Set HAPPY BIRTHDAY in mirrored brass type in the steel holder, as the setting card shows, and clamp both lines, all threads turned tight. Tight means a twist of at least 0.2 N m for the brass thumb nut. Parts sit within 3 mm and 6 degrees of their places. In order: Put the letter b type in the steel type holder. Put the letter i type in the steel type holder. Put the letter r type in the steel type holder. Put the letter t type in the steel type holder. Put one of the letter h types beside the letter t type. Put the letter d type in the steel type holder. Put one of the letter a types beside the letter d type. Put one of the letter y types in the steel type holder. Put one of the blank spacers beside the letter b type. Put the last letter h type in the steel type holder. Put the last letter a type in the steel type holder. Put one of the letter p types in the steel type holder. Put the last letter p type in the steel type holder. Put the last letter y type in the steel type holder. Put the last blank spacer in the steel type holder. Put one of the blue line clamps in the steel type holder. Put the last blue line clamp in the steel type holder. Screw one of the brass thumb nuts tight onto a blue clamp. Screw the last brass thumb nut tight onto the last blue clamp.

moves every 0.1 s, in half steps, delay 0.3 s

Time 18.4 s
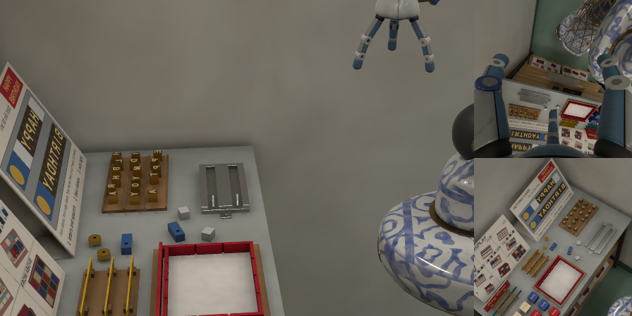C527 R577636621500600501485501401142t500418647i571541647m429541647e625563554

hold
R499500492
R496500478
R496498465
R495500459
R494500464
R495500472
R497500483
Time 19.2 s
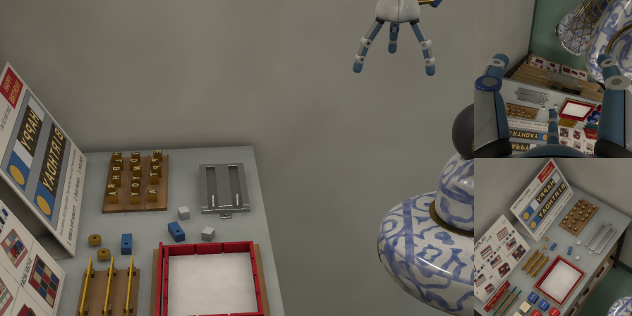C527 R576636613500600501485501401142t500418647i571541647m429541647e630565552

hold
R498500499
hold
hold
B502497502
B507490506
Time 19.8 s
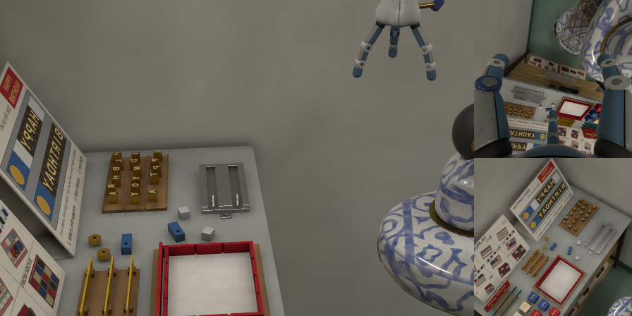C527 R576636610500600501485501401142t500418647i571541647m429541647e633566551

B515480512
B522471518
B527463523
B532457527
B536453530
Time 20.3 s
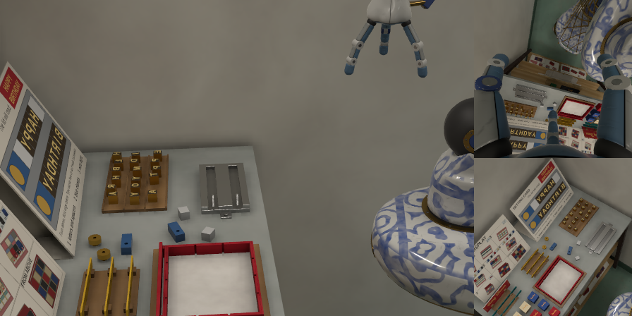C527 R569636617500600501488501401142t500418647i571541647m429541647e628566561

B538451531
B538451531
B536452530
B533456528
B528462524
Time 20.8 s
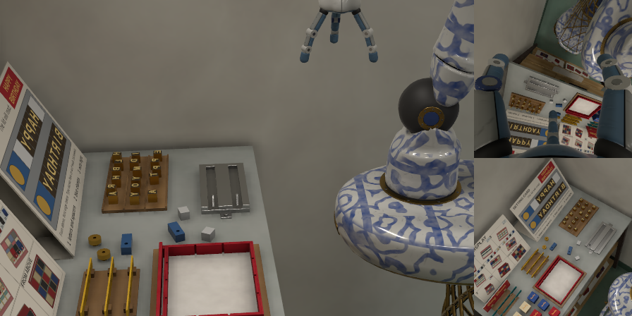C527 R543636641500600501501501400142t500418647i571541647m429541647e610566589

B523469519
B516479513
B508489507
hold
hold
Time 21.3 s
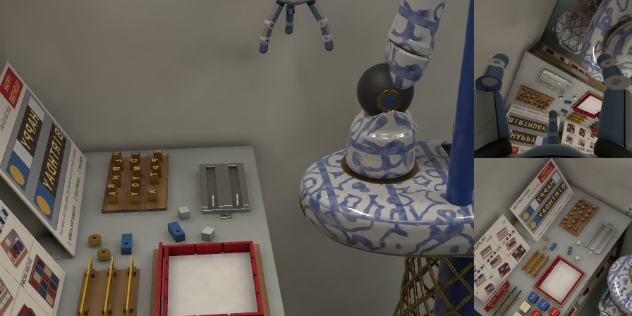C527 R526636653500600500508500400142t500418647i571541647m429541647e595566609

hold
hold
R492504497500512500500t500505500i495497500m505497500
R482510494500524500500t500511500i491495500m509495500
R475514494500530500500t500511500i490494500m510494500
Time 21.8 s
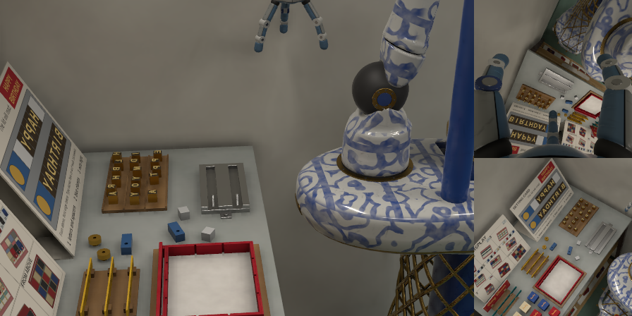C527 R526636653500600501508501400142t500418647i571541647m429541647e595566610

R475514494500534500500t500509499i491495499m509495499
R473514493500536500500t500507500i491495500m509495500
R473514493500536500500t500506500i490495500m510495500
R473514493500536500500t500506500i490494500m510494500
R473514493502536501500t500506500i490494500m510494500
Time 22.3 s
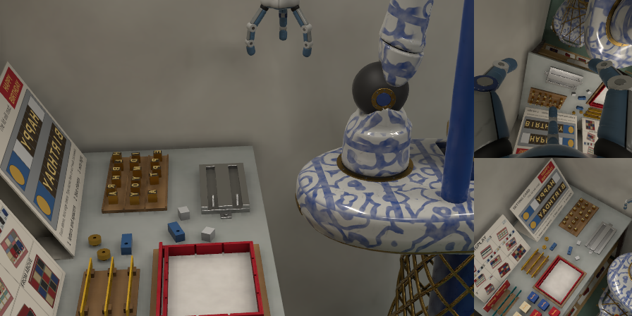C527 R520639652500600500479501402116t500433647i557533647m443533647e588564609

R473514493502536501500t500507500i490494500m510494500
R473516493500536500500t500508500i490494500m510494500
R473516493500536500500t500509500i490494500m510494500
R473514493499536502500t500509500i490494500m510494500
R473514493499536502500t500509500i489494500m511494500
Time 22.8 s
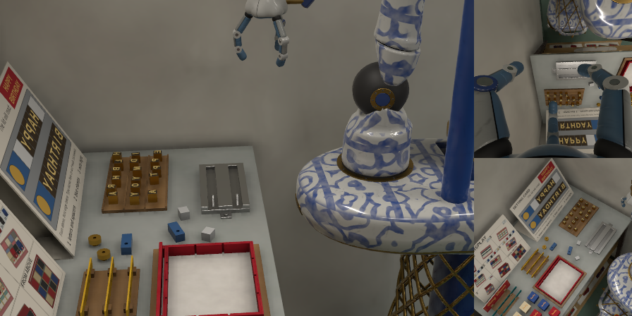C527 R512644650501600501446501416087t500443647i542524647m458524647e580562608

R473514493500536500500t500510500i489494500m511494500
R473514493502536501500t500512500i489494500m511494500
R473516493502536501500t500512500i489494500m511494500
R474516491500536500500t500512500i495497500m505497500
R471516492499536502500t500512500i495497500m505497500
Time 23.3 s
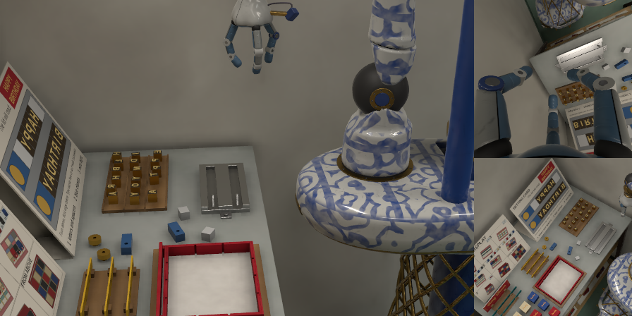C527 R504648647501600501418501442049t500461647i525515647m475515647e572562608

R473514493499536502500t500512500
R475514494500536500500t500503499i494496498m506496498
R473514493500536500500t500511496i483490492m517490492
R473514493500536500500t500502500i499499500m501499500
R473514493502536501500t500509497i493496496m507496496
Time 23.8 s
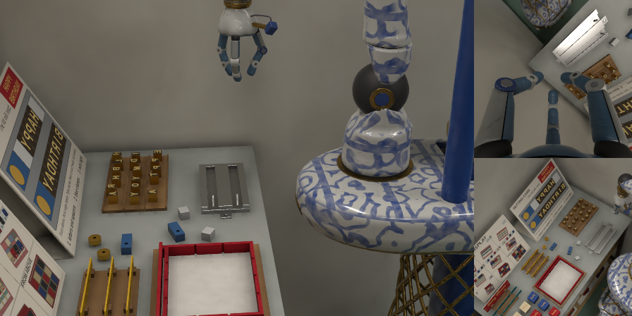C527 R496653645501600500403501475026t500475646i517510646m483510646e564562609

R473514493502536501500t500499502i508505504m492505504
R473516493499536502500
R473516493499536502500i507504503m493504503
R473514493500536500500
R474514491500536500500
